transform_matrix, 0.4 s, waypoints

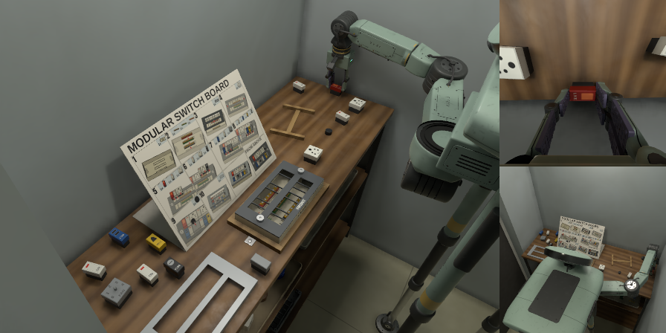R 655 -459 848, -1 -17 -99, 100 -2 0, 44. Base. Camera 235 741 1566, 41 -60 -69, -82 -57 1
matrix: 0.024 1.000 -0.005 0.655 0.985 -0.025 -0.172 -0.459 -0.172 -0.001 -0.985 0.848; gripper: 0.044
base: 0.000 0.000 0.000

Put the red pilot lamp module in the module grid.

matrix: 0.025 1.000 -0.004 0.654 0.985 -0.025 -0.172 -0.451 -0.172 0.000 -0.985 0.902; gripper: 0.033
